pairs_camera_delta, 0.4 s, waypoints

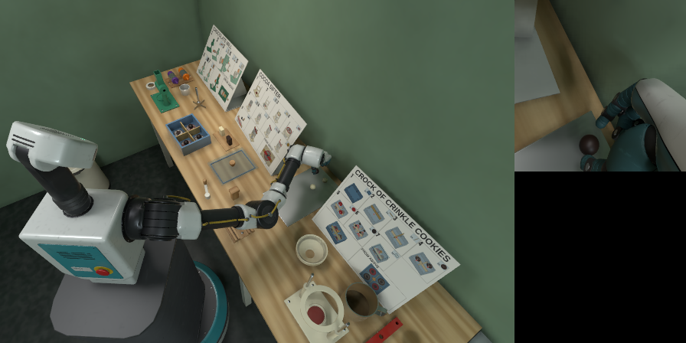R 269 -15 1311, 11 62 78, 44 -73 52, 20, tips 15 22 124, 15 72 125, 6 44 74, -10 40 66, -21 39 59. Base. Camera 1072, 0 -60 -80

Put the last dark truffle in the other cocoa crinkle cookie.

position x=+1 y=+7 z=+9 rotation rx=+0.1 ry=+0.1 rz=-0.1 thumb thumb_x=+0 thumb_y=+0 thumb_z=+0 index index_x=+0 index_y=+0 index_z=+0 middle middle_x=+0 middle_y=+0 middle_z=-1 ring ring_x=+0 ring_y=+0 ring_z=+0 little little_x=+1 little_y=+0 little_z=+0 | base forward=+0 left=+0 turn_left=+0.0
